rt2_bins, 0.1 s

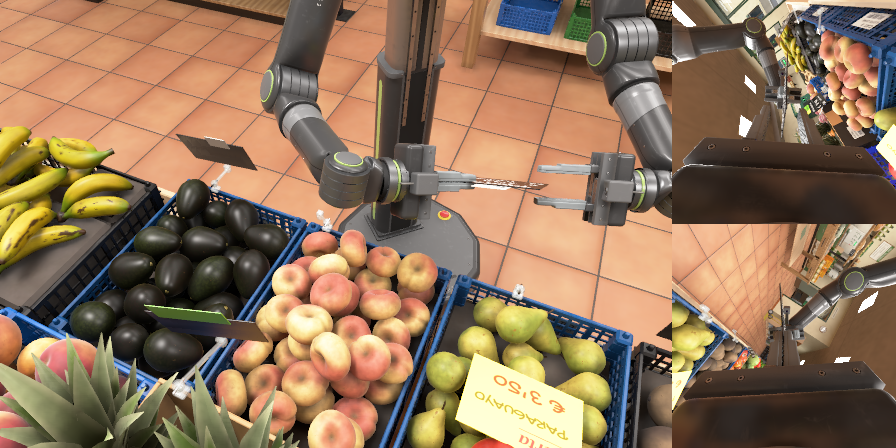R 473 -190 329, 9 96 -26, -55 27 79, 1. L 523 -78 327, -42 -91 1, 56 -27 -79, 40. Camera 941 -562 880, -63 20 -75, 33 94 -2

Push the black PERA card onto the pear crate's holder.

0 124 118 126 125 127 128 255 128 128 128 128 128 128 163
